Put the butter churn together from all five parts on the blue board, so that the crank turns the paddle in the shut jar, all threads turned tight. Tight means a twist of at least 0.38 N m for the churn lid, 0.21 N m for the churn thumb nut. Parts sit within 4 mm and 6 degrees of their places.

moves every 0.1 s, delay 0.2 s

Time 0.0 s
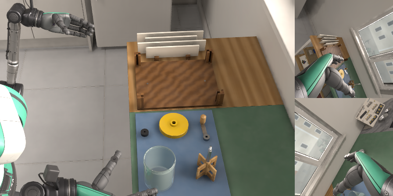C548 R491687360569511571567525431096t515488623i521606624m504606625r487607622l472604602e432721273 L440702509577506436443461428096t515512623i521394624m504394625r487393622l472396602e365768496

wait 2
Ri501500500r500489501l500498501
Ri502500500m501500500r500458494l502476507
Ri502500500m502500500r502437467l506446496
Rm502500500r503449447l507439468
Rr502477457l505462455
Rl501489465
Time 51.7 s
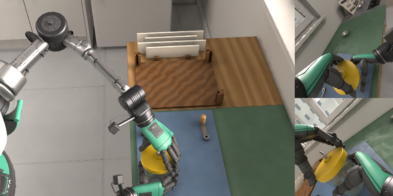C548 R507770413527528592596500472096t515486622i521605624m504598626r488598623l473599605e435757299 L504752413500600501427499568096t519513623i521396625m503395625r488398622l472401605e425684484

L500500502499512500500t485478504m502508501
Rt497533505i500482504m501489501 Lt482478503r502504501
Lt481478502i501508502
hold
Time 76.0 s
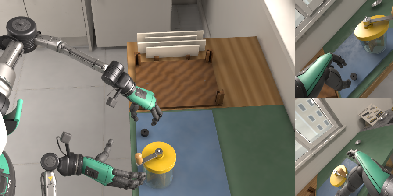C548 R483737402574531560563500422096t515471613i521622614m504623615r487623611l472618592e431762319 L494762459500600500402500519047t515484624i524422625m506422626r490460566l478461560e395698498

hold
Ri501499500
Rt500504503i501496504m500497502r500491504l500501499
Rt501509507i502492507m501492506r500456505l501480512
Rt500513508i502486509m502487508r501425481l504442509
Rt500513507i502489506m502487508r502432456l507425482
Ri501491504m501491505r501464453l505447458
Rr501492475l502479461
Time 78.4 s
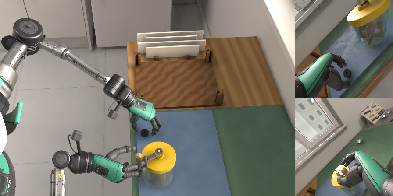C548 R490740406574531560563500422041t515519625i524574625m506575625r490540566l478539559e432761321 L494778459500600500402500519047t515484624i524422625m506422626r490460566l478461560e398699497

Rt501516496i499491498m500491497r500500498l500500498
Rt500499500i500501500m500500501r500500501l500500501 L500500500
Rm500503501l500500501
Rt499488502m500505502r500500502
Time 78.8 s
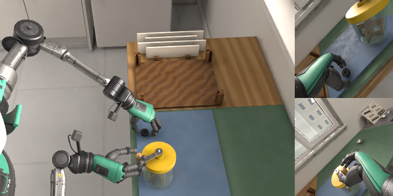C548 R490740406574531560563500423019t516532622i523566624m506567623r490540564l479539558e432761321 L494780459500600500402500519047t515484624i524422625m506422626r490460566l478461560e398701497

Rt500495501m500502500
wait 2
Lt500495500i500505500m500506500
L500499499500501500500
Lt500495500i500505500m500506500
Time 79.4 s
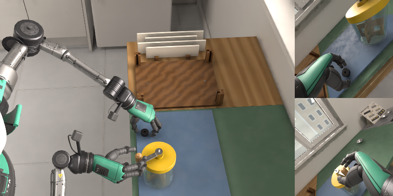C548 R490740406574531560563500422035t515522624i524571625m506572625r490540566l479539560e432761321 L494780459500600500402500519047t515484624i524422625m506422626r490460566l478461560e398701497

L500500500500500500500t500496500i500505500m500506500
Lt500496500i500505500m500506500
L499500500t500496500i500505500m500506500
Lt500496500i500505500m500506500
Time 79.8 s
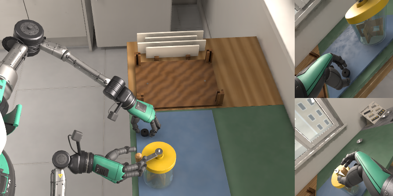C548 R490740406574531560563500422035t515522624i524571625m506572625r490540566l479539560e432761321 L494780459500600500402500520035t515478624i524429625m506429626r490460566l478461560e398701497

Lt500495500i500505500m500506500
Lt500500499i500505500m500501499
Lt500498500i500501500m500502499
Lt500493498i499501499m500504498l500500499
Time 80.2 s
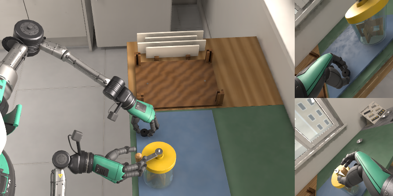C548 R490740406574531560563500423035t515522624i524571625m506572625r490540566l479539560e432761321 L494780459500600500402500520025t515475625i524435625m506436626r490460566l478461560e398701497

Lt501488498i499503499m500506498r500500497l501499498
Lt501490498l501499497
L500498499500499500500r500500497
L500489498500496500500r500500497l501500498
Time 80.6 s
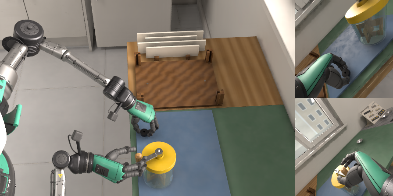C548 R490740406574531560563500422035t515522624i524571625m506572625r490540566l479539560e432761321 L494780459500600500402500519024t515474624i524435625m507436626r490460565l479461559e398701497

L499479496500493500500r500500497l500500498
L497474491500485500500
L496474487500476500500t500491498r500500497l500500498
L496475484500471500500t500490498i499505499l500499498
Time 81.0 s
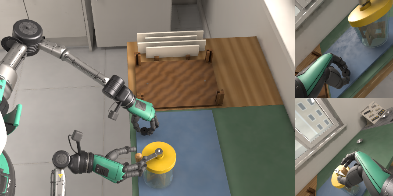C548 R490740406574531560563500423035t515522624i524571625m506572625r490540566l479539560e432761321 L494776458500600500401500514023t515474624i524435625m507436626r490460561l479460556e397700498

L496476484500471500500t500488497m499506498r500499497l500499498
L496477484500471501500i499505498m499507498l500499498
L496478484500471501500t501488497l500499498e528486492
L497478483501471501500r500499499e533485489
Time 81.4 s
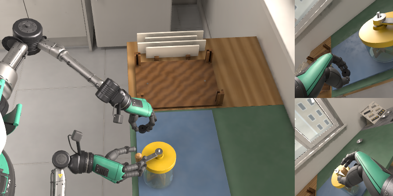C548 R490740406574531560563500422035t515522624i524571625m506572625r490540566l479539560e432761321 L492766453501600499403501478023t515474624i524436626m506437626r490460558l478460553e400699497

L498478483501471501500l500499499e535484486
L499480481500471501500
L502480480500471501500r500498499
L504483479500471502500
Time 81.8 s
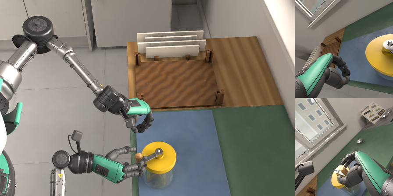C548 R490740406574531560563500422035t515522624i524571625m506572625r490540566l479539560e432761321 L491757447501600500420501440023t515474624i524436625m506437626r490459557l478458551e412694493

L505482479500471502500
L505482479500471502500e536488470
L505482479500471501500e532482468
L505482480500471501500e528478466
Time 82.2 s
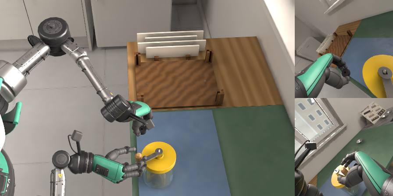C548 R490740406574531560563500422035t515522624i524571625m506572625r490540566l479539560e431760321 L492749439501600500451500413023t515474624i524436625m506437626r490457556l478458551e427689484

L505481480500471501500e524476465
Re499499499 L508483479499471501500e521476463
L511487479499471501500e519478460
L514490480500471501500e517481458
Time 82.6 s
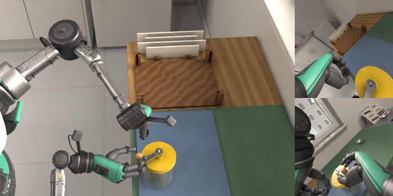C548 R490740406574531560563500422035t515522624i524571625m506572625r490540566l479539560e432761321 L495741431500600500491500400023t515474624i524436625m506437626r490457556l478458551e439681470

L516491480500471501500e515485457
L516491480500471501500t499488497e514490456
L515493481500473500500e513495457
L512497485500478500500e510500465
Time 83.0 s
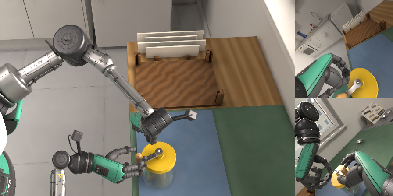C548 R490740406574531560563500422035t515522624i524571625m506572625r490540566l479539560e432761321 L500736423500600500532500405023t515474624i524436625m506437626r490457556l478458551e447673453

L509501490499485500500e507504478
L505502495499492500500
hold
hold
